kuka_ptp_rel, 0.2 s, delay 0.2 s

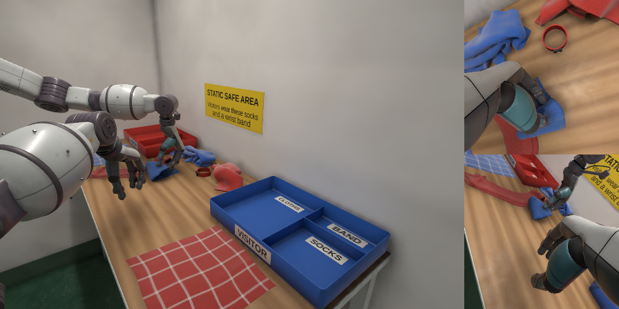R joints 26 48 -42 122 43 -62 11, 515 -136 96, 1 0 -100, 75 66 1, 44, tips 21 26 153, 30 90 155, 6 90 154. L joints 61 21 -62 66 57 -90 51, 705 80 52, -63 -14 -76, -74 -18 64, 23, tips 21 -37 153, 30 -81 155, 6 -81 154. Torso joints 570. Base. Camera 382 -884 477, 54 76 -36, 82 -57 1

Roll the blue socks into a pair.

R: GRIP(44.2)
L: PTP_REL {A1 -0.26, A2 0.49, A3 0.02, A4 1.31, A5 -0.67, A6 0.53, A7 0.70}
L: GRIP(28.2)
L: SET_index({index_x 0.0, index_y 1.6, index_z -0.1})
